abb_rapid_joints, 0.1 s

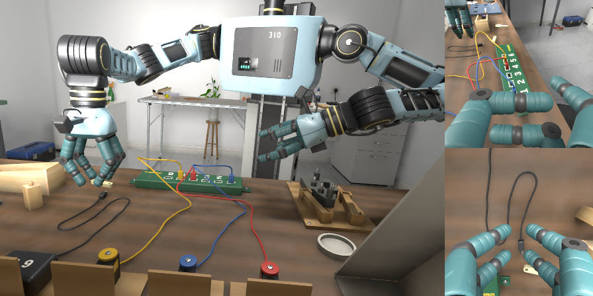R joints 68 14 -59 50 58 -92 94, 613 -141 794, 3 3 -100, 42 -91 -2, 16, tips 19 -16 131, 19 16 131, -19 14 131, -19 -18 131. L joints 1 68 -22 125 114 -46 25, 377 116 851, 14 -88 -46, -99 -16 1, 8, tips 19 45 131, 19 20 93, -19 -44 131, -19 -20 93. Torso joints 608. Base. Camera 935 287 1002, -86 -42 -27, -45 89 6
T_ROB_R: MoveAbsJ [67.9,13.6,-58.5,50.2,57.8,-92.2,94.5], vmax, fine, tool0;
T_ROB_R: g_MoveTo 15.8;
T_ROB_R: Set_thumb [18.6,-16.3,131.1];
T_ROB_R: Set_index [18.6,15.7,131.3];
T_ROB_R: Set_middle [-18.6,13.8,131.2];
T_ROB_R: Set_ring [-18.6,-18.0,131.1];
T_ROB_L: MoveAbsJ [0.9,68.1,-21.9,125.1,114.5,-45.6,24.7], vmax, fine, tool0;
T_ROB_L: g_MoveTo 8.4;
T_ROB_L: Set_thumb [18.6,44.7,131.1];
T_ROB_L: Set_index [18.6,20.0,93.5];
T_ROB_L: Set_middle [-18.6,-44.1,131.0];
T_ROB_L: Set_ring [-18.6,-20.1,93.5];
Set_torso [607.8];
Set_base [0.0,0.0,0.0];

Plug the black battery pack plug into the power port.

T_ROB_R: MoveAbsJ [66.5,11.6,-59.3,45.4,56.2,-88.2,92.9], vmax, fine, tool0;
T_ROB_R: g_MoveTo 16.1;
T_ROB_R: Set_thumb [18.6,-15.8,131.1];
T_ROB_R: Set_index [18.6,15.9,131.4];
T_ROB_R: Set_middle [-18.6,13.6,130.4];
T_ROB_R: Set_ring [-18.6,-17.9,131.2];
T_ROB_L: MoveAbsJ [0.8,68.1,-21.8,125.1,114.5,-45.7,24.6], vmax, fine, tool0;
T_ROB_L: Set_index [18.6,20.0,93.4];
T_ROB_L: Set_middle [-18.6,-43.2,131.8];
T_ROB_L: Set_ring [-18.6,-20.0,93.6];
Set_base [0.1,0.0,0.0];
